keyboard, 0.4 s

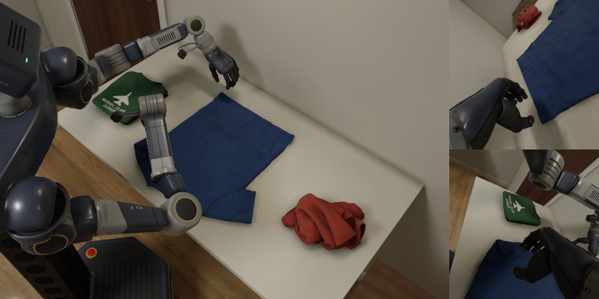R -237 975 893, 0 100 0, -27 0 96, 46, tips 15 16 125, 21 77 126, 4 78 126, -13 78 122, -28 80 109. L -4 1005 1163, 11 99 13, -76 0 64, 40, tips 15 -20 125, 21 -74 125, 4 -74 125, -13 -75 122, -28 -76 110. Base. Camera 1897, 0 77 64, 100 0 0

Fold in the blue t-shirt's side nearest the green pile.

R> a15 f14 w17 q5 x1 L> a2 f7 w5 k1 e1 j1
